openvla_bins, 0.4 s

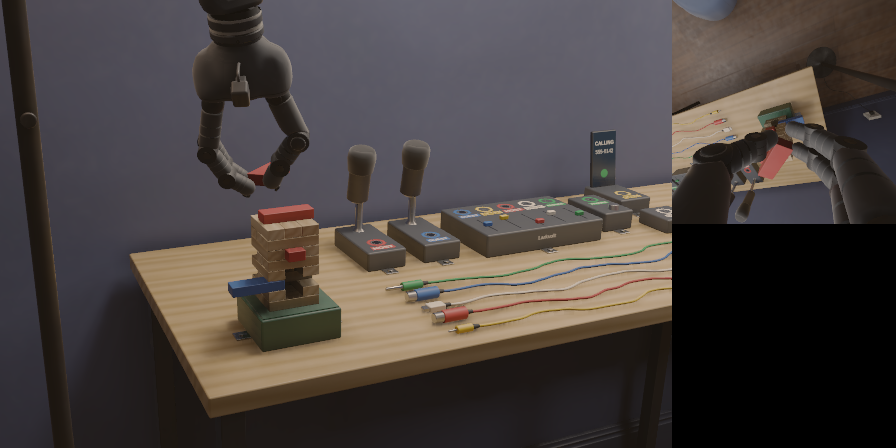R -98 -60 1019, 6 83 55, -100 6 2, 13, tips 0 -19 176, 15 11 175, -15 21 179. Base. Camera 532, 0 -95 -31

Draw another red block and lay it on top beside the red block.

105 120 153 129 183 145 0 128 128 128 128 128 128 128 128 128 128 128 128
